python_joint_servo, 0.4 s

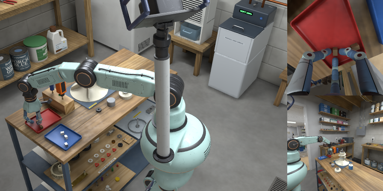R joints -9 77 35 -1 63 -93, 679 115 802, 0 0 -100, -22 98 0, 23, tips 0 -20 146, 17 10 146, -16 9 146. Torso joints 311. Base. Camera -331 1098 2045, 29 -72 -63, -92 -40 3
arm.servo_j([-0.161, 1.336, 0.619, -0.011, 1.100, -1.625])
arm.gripper.move(0.023)
arm.move_thumb(0.000, -0.020, 0.146)
arm.move_index(0.017, 0.010, 0.146)
arm.move_middle(-0.016, 0.009, 0.146)
torso.move(0.311)
base.move(0.000, 0.000, 0.000)

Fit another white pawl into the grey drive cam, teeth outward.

arm.servo_j([-0.166, 1.217, 0.778, -0.011, 1.059, -1.620])
arm.gripper.move(0.024)
arm.move_thumb(0.000, -0.021, 0.147)
arm.move_middle(-0.017, 0.010, 0.146)
